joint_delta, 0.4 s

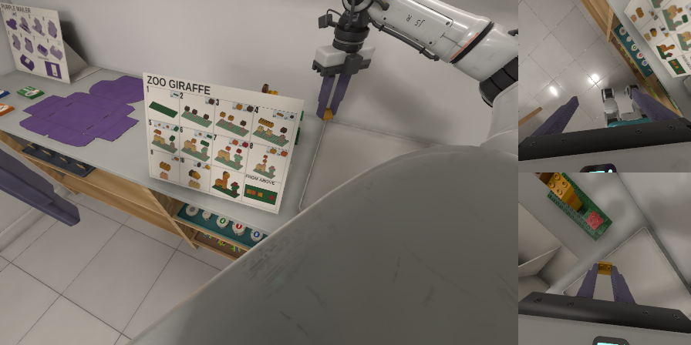R joints 79 81 -66 95 -90 104 30, 403 -498 167, -1 0 -100, -30 -96 0, 30. L joints 120 39 -86 114 121 -101 78, 346 138 295, 0 0 -100, 0 -100 0, 128. Torso joints 337. Base. Head -37 52. Camera 130 -46 500, 49 -37 -78, -60 -80 0

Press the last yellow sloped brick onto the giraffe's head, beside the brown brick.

R555395477399471525330490 L499500500501500501500500 E500500
